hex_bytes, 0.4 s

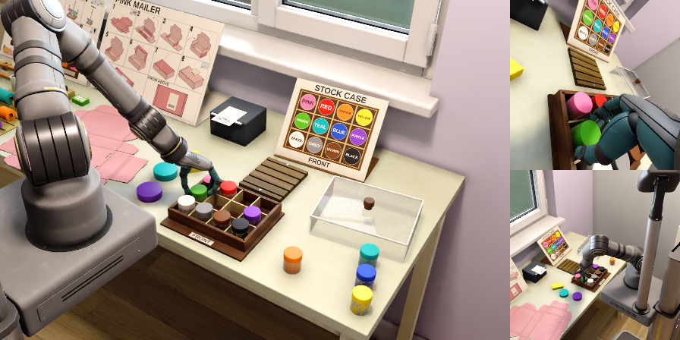R -113 842 1095, -1 100 -2, 99 2 11, 39, tips 12 12 104, 18 64 105, 3 64 105. Base. Camera 894, 1 58 81, 100 -2 0

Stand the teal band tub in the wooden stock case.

673A496197FD80386B4208007A780080086E800800862801800800800
